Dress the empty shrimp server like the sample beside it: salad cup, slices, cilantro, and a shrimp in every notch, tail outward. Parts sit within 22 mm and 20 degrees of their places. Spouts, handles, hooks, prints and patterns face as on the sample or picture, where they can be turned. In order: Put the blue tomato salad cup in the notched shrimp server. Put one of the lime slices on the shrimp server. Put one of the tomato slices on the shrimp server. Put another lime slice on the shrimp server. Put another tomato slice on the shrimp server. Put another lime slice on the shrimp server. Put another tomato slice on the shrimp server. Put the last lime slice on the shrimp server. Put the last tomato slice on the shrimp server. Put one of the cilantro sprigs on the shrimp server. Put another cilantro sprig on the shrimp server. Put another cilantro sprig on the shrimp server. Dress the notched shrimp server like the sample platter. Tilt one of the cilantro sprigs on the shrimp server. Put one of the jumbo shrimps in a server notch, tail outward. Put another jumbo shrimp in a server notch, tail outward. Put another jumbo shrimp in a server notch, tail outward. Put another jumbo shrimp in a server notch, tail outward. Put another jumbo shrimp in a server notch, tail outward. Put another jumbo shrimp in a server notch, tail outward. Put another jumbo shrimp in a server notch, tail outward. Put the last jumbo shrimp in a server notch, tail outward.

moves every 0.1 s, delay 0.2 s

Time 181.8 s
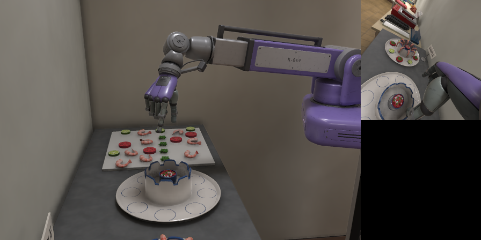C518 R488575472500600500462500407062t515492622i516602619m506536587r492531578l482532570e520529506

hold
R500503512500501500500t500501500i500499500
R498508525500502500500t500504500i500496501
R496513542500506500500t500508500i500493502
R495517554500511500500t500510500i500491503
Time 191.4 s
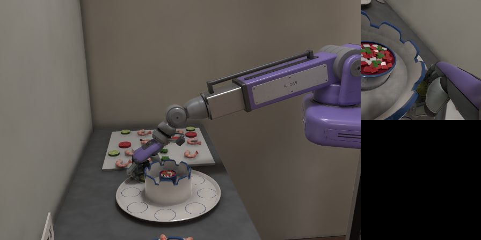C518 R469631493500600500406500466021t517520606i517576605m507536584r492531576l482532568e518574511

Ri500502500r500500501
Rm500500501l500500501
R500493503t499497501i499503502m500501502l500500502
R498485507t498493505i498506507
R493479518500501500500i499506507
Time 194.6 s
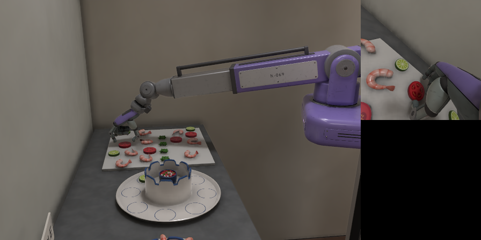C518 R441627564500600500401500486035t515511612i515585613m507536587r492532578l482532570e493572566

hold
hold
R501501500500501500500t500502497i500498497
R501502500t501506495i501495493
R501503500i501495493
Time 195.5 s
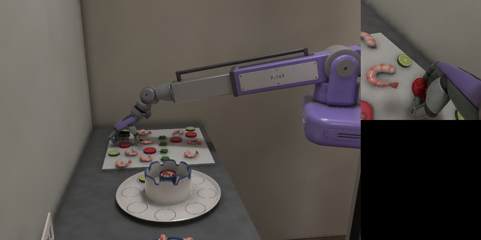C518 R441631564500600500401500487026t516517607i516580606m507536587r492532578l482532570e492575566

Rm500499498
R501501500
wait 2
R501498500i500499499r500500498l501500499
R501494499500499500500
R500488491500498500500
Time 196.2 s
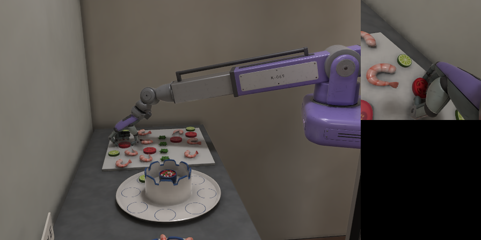C518 R441631564500600500401500487026t516517607i516580607m507535585r492531577l482532569e492575566

R499482481500495500500i500499500
R497481463500489500500
R496483448500482500500
R497486438500475500500
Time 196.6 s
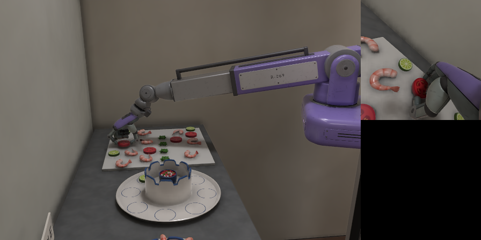C518 R441626559500600500402500482026t516517607i516580606m507535585r492531576l482532568e491570561

R499488434500471500500
R503490433499468500500
R507492432499465500500
R512494435499463500500
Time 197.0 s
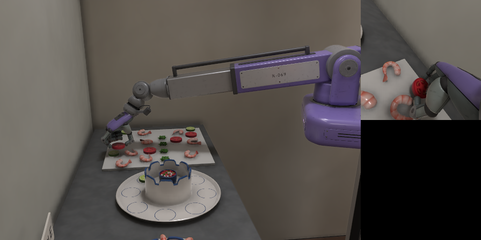C518 R440621535500600501413501450026t516517607i516579606m507535585r492531576l482532568e486566547

R516496438499462500500
R520497440499462500500
R522498442499462500500
R522498444499463499500
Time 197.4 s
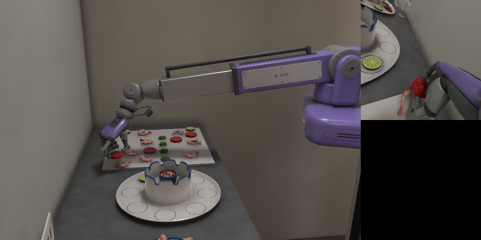C518 R444620509500600501447501415026t516517607i516579606m507535585r492531576l482532568e481565533

R522499445499463499500
R522499445499463499500
R523499444499462499500
R523499443499462500500
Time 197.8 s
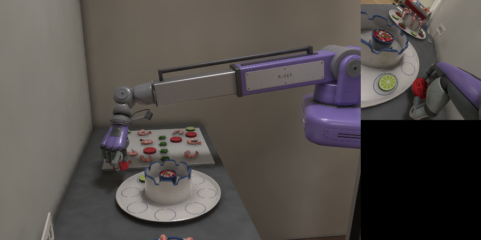C518 R454619484500600501501501400026t516517607i516579606m507535585r492531576l482532568e475565515

R524499441500462500500
R527500439500463499500
R530501439500464499500
R537503445499466499500
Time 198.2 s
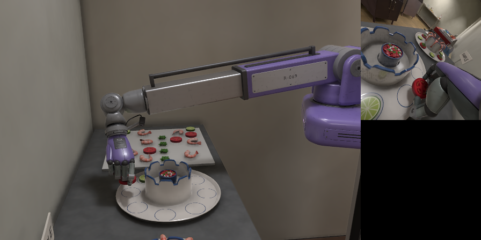C518 R463619462500600501549501413026t516517607i516579606m507535585r492531576l482532568e471565490

R544506455499469500500
R547511475500475500500
R544515493500481500500
R533518503500487499500
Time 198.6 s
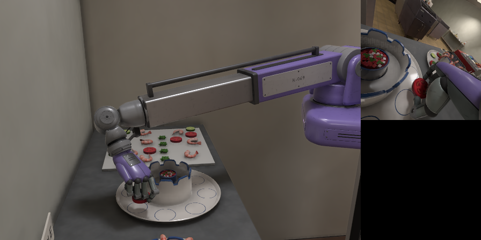C518 R478622444499600500581501441026t516517607i516579606m507535585r492531576l482532568e477568467

R519519503500491499500
R508516502500495499500
R502510501
R501504501
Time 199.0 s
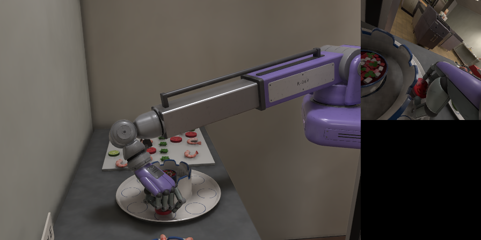C518 R487629444500600500588500452026t516517607i516579606m507535585r492531576l482532568e484574465

hold
hold
hold
hold
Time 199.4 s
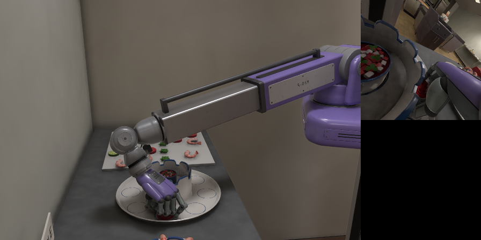C518 R488631444500600500588500453026t516517607i516579606m507535585r492531576l482532568e484576465

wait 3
R501498501l500500501
R501497501t500499501i500501502m500500501r499500501l500500502
Rt499497502i499503503m500501502r499500502
Rt499496502i499503503l500501502
Rr500500501
hold
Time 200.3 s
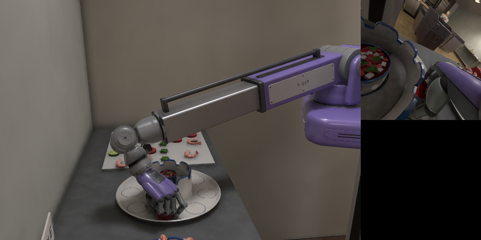C518 R488630444500600500588500453031t515514609i515583609m507536586r491531578l482532570e484575465

Ri500500501
R500492501500501501500t500502500i500497500
R501480501499501503500t501506499i501493499m500499498r500499498l501499499
R502463502498503506500t501509499i502490498m500498496r500499496l502499496
R503447505497507509500t501509499i501491498m500498496r500499496
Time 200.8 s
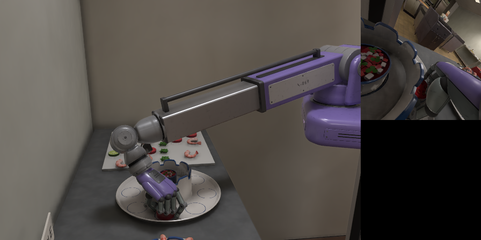C518 R487629444500600500588500453030t515514609i515581610m507536586r491531578l482533570e485572465

R505445519498512510500t500497500i500504500m500501502r500501501l500501502
R507456540498517509500t500494499i499508499l500501502
R509472558499522506500
R510486567500525504500l500500502
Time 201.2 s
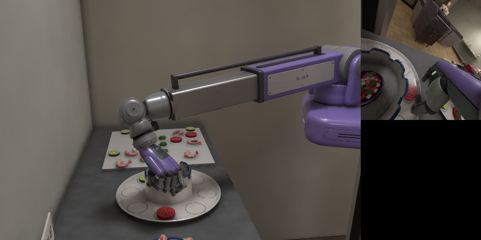C518 R488610449488599498582509443021t516520608i516576608m507535584r491531576l482532568e494554476

R510494570501527502500
R510498572501529502500t500499500
R510499571500531501500
R510499571500532501500
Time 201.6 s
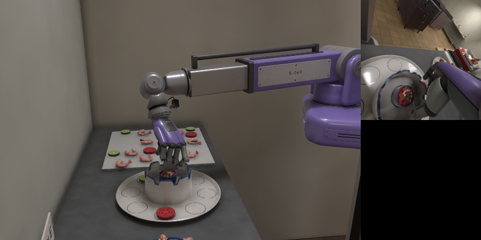C518 R491605475483598503557512418029t516515607i516581607m507536587r491532578l482532570e507550504

R509499572500533501500
R508499572499534501500
R506500572499534501500
R505500572499534501500
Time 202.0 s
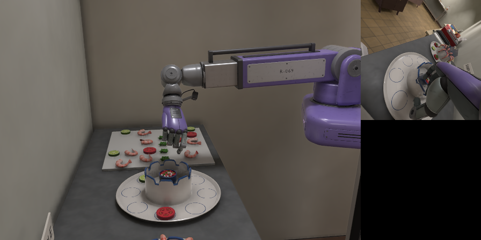C518 R495605503484598509516512402029t516515607i516581607m507536587r491532578l482532570e521550530

R503500573498534501500
R502499573498534501500
R502501573497534501500
R503503572497533501500
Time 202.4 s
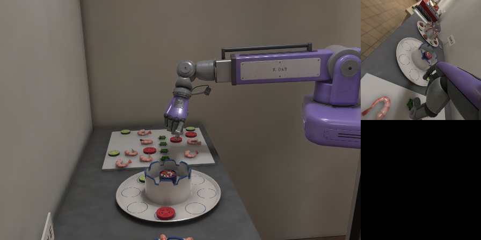C518 R496605531489599512471508405029t516515607i516581607m507536587r491532578l482532570e533551551

R504506572497532500500
R506509572497531500500
R509512571496530500500
R512516570496529499500
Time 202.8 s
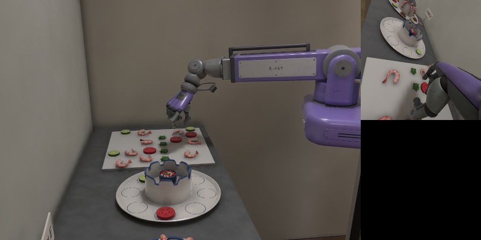C518 R497606559494599511432503427029t516515607i516581607m507536587r491532578l482532570e542554570

R514519569496528499500
R516521567496527499500
R517521561496524499500
R515520553497520499500
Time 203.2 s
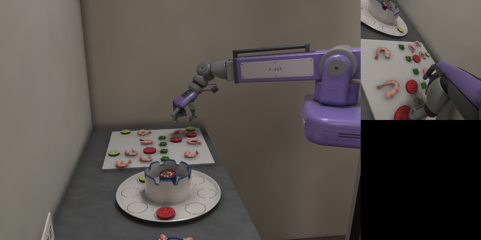C518 R502613586498600505409500458029t516515607i516581607m507536587r491532578l482532570e549560587

R511517542498515499500
R508515531499511499500
R505511519499506499500
hold
